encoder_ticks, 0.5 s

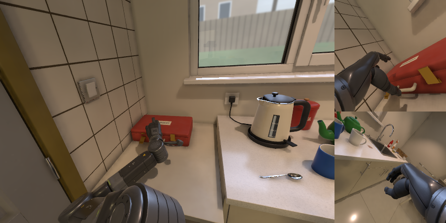R joints 94 40 -82 131 33 -89 83, 484 -80 1023, 42 5 -91, 90 10 43, 20, tips 15 29 124, 23 64 125, 6 65 125, -10 40 66, -21 39 60. L joints -44 30 62 121 -25 -64 74, 123 758 956, 4 79 -61, -4 -61 -79, 96, tips 15 12 123, 23 -104 125, 6 -106 125, -10 -40 66, -22 -39 59. Torso joints 244. Base. Head 76 23. Camera 56 92 1367, 19 89 -41, 97 -24 -8
3122,2501,1116,3541,2424,1040,2989,20,15,29,124,23,64,125,6,65,125,-10,40,66,-21,39,60,1546,2390,2748,3421,1759,1324,2896,96,15,12,123,23,-104,125,6,-106,125,-10,-40,66,-22,-39,59,244,0,0,2048,2915,2309

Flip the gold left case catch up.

3121,2501,1115,3540,2423,1040,2989,20,15,29,124,23,64,125,6,64,125,-10,40,66,-21,40,60,1528,2350,2776,3394,1743,1354,2921,95,15,12,123,23,-105,125,6,-106,125,-10,-40,66,-21,-39,59,245,0,0,2048,2915,2309
